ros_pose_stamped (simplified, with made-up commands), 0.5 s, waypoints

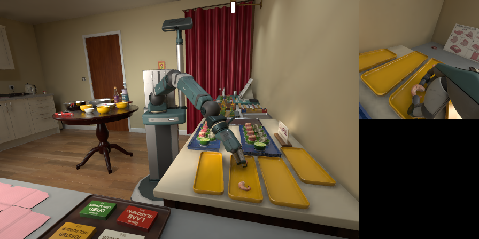R 747 414 5, 2 45 -89, 100 -4 0, 17, tips 17 24 107, 17 67 107, 6 44 67. Base. Camera 1334 220 314, -97 -5 -23, -4 100 -4
pose: {position: {x: 0.7465, y: 0.4138, z: 0.0048}, orientation: {x: -0.703, y: -0.672, z: -0.167, w: 0.163}}
gripper: {position: 0.0166}
thumb: {thumb_x: 0.0170, thumb_y: 0.0239, thumb_z: 0.1067}
index: {index_x: 0.0172, index_y: 0.0675, index_z: 0.1075}
middle: {middle_x: 0.0064, middle_y: 0.0435, middle_z: 0.0671}
base: {forward: 0.0000, left: 0.0000, turn_left: 0.000}

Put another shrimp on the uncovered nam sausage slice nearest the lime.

pose: {position: {x: 0.7466, y: 0.4140, z: 0.0472}, orientation: {x: -0.703, y: -0.672, z: -0.168, w: 0.162}}
gripper: {position: 0.0138}
thumb: {thumb_x: 0.0172, thumb_y: 0.0257, thumb_z: 0.1055}
index: {index_x: 0.0177, index_y: 0.0639, index_z: 0.1066}
middle: {middle_x: 0.0064, middle_y: 0.0435, middle_z: 0.0673}
base: {forward: 0.0010, left: 0.0000, turn_left: 0.001}
